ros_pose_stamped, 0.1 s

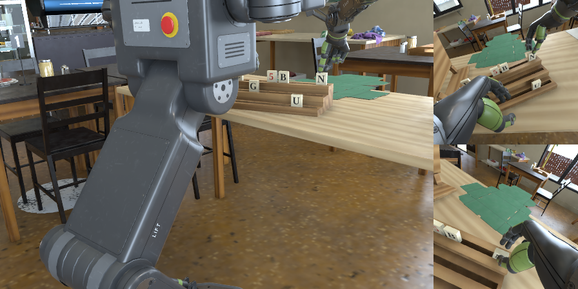R 659 -24 915, -5 34 -94, 99 15 0, 20, tips 15 29 125, 24 65 125, 6 64 125, -10 41 66, -21 39 59. L 439 120 936, 5 -34 -94, -99 -16 0, 31, tips 15 -24 124, 24 -69 125, 6 -69 125, -10 -41 66, -22 -39 59. Base. Camera -651 -651 1127, 72 61 -32, 64 -77 -4
right_pose: {position: {x: 0.6594, y: -0.0239, z: 0.9146}, orientation: {x: -0.641, y: -0.748, z: -0.113, w: 0.133}}
right_gripper: {position: 0.0203}
right_thumb: {thumb_x: 0.0152, thumb_y: 0.0294, thumb_z: 0.1247}
right_index: {index_x: 0.0240, index_y: 0.0649, index_z: 0.1253}
right_middle: {middle_x: 0.0063, middle_y: 0.0644, middle_z: 0.1254}
right_ring: {ring_x: -0.0097, ring_y: 0.0406, ring_z: 0.0659}
right_little: {little_x: -0.0213, little_y: 0.0386, little_z: 0.0592}
left_pose: {position: {x: 0.4393, y: 0.1205, z: 0.9364}, orientation: {x: 0.749, y: -0.639, z: 0.133, w: 0.113}}
left_gripper: {position: 0.0307}
left_thumb: {thumb_x: 0.0152, thumb_y: -0.0237, thumb_z: 0.1242}
left_index: {index_x: 0.0237, index_y: -0.0695, index_z: 0.1255}
left_middle: {middle_x: 0.0059, middle_y: -0.0693, middle_z: 0.1253}
left_ring: {ring_x: -0.0098, ring_y: -0.0407, ring_z: 0.0659}
left_little: {little_x: -0.0216, little_y: -0.0393, little_z: 0.0591}
base: {forward: 0.0000, left: 0.0000, turn_left: 0.000}

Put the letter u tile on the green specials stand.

right_pose: {position: {x: 0.6598, y: -0.0241, z: 0.8993}, orientation: {x: -0.641, y: -0.748, z: -0.113, w: 0.133}}
right_gripper: {position: 0.0116}
right_thumb: {thumb_x: 0.0152, thumb_y: 0.0344, thumb_z: 0.1247}
right_index: {index_x: 0.0240, index_y: 0.0599, index_z: 0.1253}
right_middle: {middle_x: 0.0063, middle_y: 0.0594, middle_z: 0.1254}
right_ring: {ring_x: -0.0097, ring_y: 0.0407, ring_z: 0.0658}
right_little: {little_x: -0.0211, little_y: 0.0386, little_z: 0.0592}
left_pose: {position: {x: 0.4628, y: 0.0949, z: 0.9352}, orientation: {x: 0.746, y: -0.643, z: 0.129, w: 0.111}}
left_gripper: {position: 0.0313}
left_thumb: {thumb_x: 0.0154, thumb_y: -0.0238, thumb_z: 0.1242}
left_index: {index_x: 0.0237, index_y: -0.0695, index_z: 0.1254}
left_middle: {middle_x: 0.0058, middle_y: -0.0698, middle_z: 0.1253}
left_little: {little_x: -0.0217, little_y: -0.0394, little_z: 0.0585}
base: {forward: 0.0001, left: 0.0002, turn_left: 0.000}
